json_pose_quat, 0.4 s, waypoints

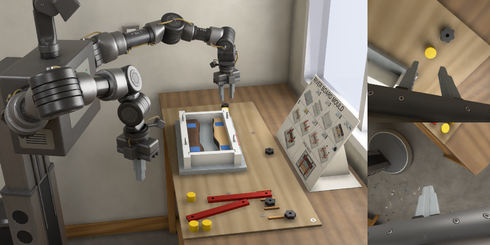R 404 -292 1136, 0 0 -100, 93 -36 0, 0. L 558 620 979, 0 0 -100, 80 60 0, 41. Base. Camera 757 -1438 1904, -17 87 -45, 98 17 -4
{"right": {"position": [0.404, -0.292, 1.136], "rotation": [0.002, -0.825, -0.565, 0.000], "gripper": 0.000}, "left": {"position": [0.558, 0.620, 0.979], "rotation": [0.000, 0.446, 0.895, 0.001], "gripper": 0.041}, "base": [0.000, 0.000, 0.000]}

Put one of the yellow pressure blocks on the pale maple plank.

{"right": {"position": [0.404, -0.291, 1.135]}, "left": {"position": [0.553, 0.631, 0.908]}}
